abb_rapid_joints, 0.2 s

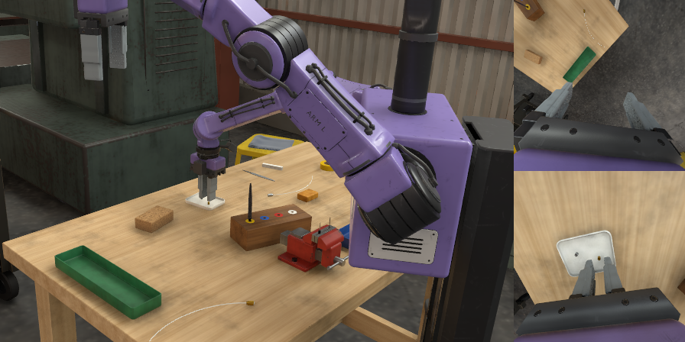R joints 89 63 65 71 -59 -78 -36, 534 -490 857, 0 0 -100, -90 44 0, 20. L joints 139 -6 22 28 47 -145 75, 569 121 1349, 0 0 -100, 0 100 0, 94. Torso joints 795. Base. Camera 165 1068 1559, 13 -92 -36, -99 -16 5
T_ROB_R: MoveAbsJ [89.5,63.3,65.4,70.9,-59.4,-78.3,-35.9], vmax, fine, tool0;
T_ROB_R: g_MoveTo 20.0;
T_ROB_L: MoveAbsJ [139.0,-6.3,21.9,27.8,47.4,-145.0,74.6], vmax, fine, tool0;
T_ROB_L: g_MoveTo 94.0;
Set_torso [794.7];
Set_base [0.0,0.0,0.0];

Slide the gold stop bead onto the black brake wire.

T_ROB_R: MoveAbsJ [89.3,63.1,65.3,70.8,-59.5,-77.9,-36.1], vmax, fine, tool0;
T_ROB_L: MoveAbsJ [139.0,-6.3,21.9,27.8,47.4,-145.0,74.7], vmax, fine, tool0;
Set_base [0.1,0.0,0.0];
